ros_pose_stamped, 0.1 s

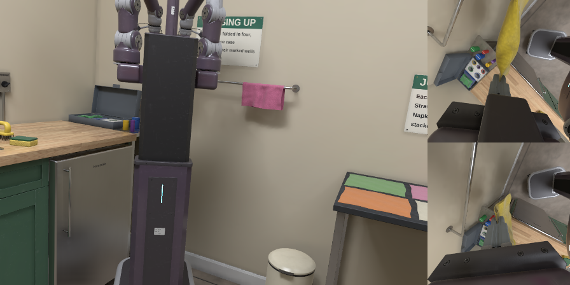R 328 -88 1377, 31 -1 -95, -95 3 -31, 3. L 333 75 1375, 31 -1 -95, -95 4 -31, 3. Base. Camera -1643 57 1270, 97 -18 -18, -16 -98 9
right_pose: {position: {x: 0.3284, y: -0.0881, z: 1.3774}, orientation: {x: -0.686, y: 0.711, z: -0.111, w: 0.108}}
right_gripper: {position: 0.0025}
left_pose: {position: {x: 0.3334, y: 0.0754, z: 1.3745}, orientation: {x: -0.684, y: 0.713, z: -0.111, w: 0.107}}
left_gripper: {position: 0.0026}
base: {forward: 0.0000, left: 0.0000, turn_left: 0.000}

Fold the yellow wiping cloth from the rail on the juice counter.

right_pose: {position: {x: 0.3284, y: -0.0885, z: 1.3773}, orientation: {x: -0.686, y: 0.710, z: -0.111, w: 0.108}}
right_gripper: {position: 0.0041}
left_pose: {position: {x: 0.3335, y: 0.0752, z: 1.3745}, orientation: {x: -0.685, y: 0.712, z: -0.111, w: 0.108}}
left_gripper: {position: 0.0041}
base: {forward: -0.0014, left: 0.0084, turn_left: 0.114}
